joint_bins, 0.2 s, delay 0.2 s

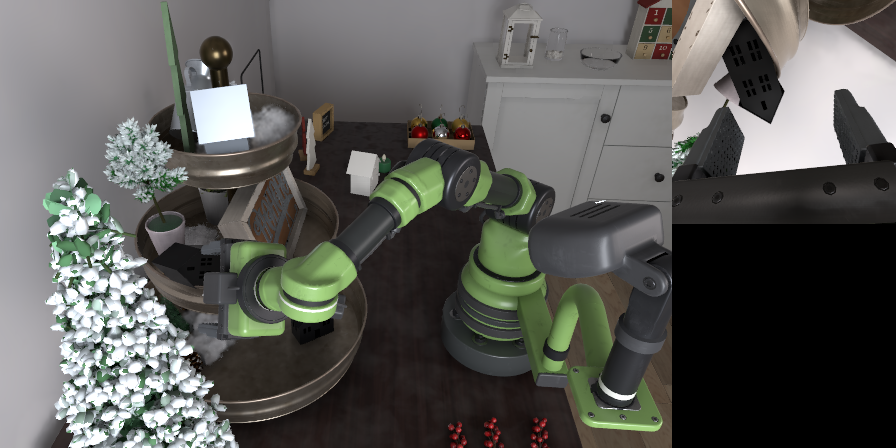R joints -51 53 55 -90 95 16, 387 232 1046, 68 -52 -51, -4 66 -75, 79. Camera 204 700 1468, 8 -82 -57, -100 -9 -1

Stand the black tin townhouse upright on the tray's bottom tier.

133 145 99 111 144 109 214
